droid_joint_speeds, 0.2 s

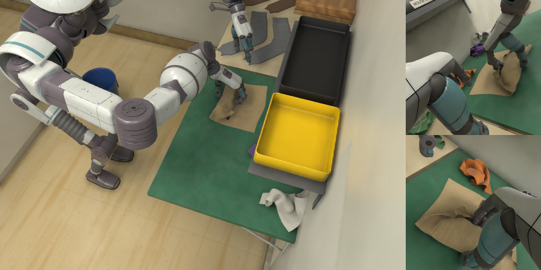R joints 134 19 -104 108 56 -78 97, 721 121 822, -1 1 -100, 100 0 -1, 59, tips 22 16 154, 30 96 155, 6 96 154. L joints 125 77 -90 112 108 -39 -23, 722 310 900, 18 -20 -96, -64 72 -27, 60, tips 21 -3 153, 21 -113 155, 9 -54 93. Torso joints 283. Base. Camera 931 -805 1918, -19 53 -83, 95 32 -1

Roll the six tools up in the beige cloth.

[0.00, 0.00, 0.00, -0.01, 0.00, 0.01, -0.01, 0.57, 0.000, 0.009, 0.000, 0.000, -0.014, 0.000, 0.000, -0.014, 0.000, 0.00, 0.00, 0.00, 0.00, 0.00, 0.00, 0.00, 0.49, 0.000, 0.000, 0.000, 0.000, 0.000, 0.000, 0.000, 0.000, 0.000, 0.000, 0.000, 0.000, 0.00]
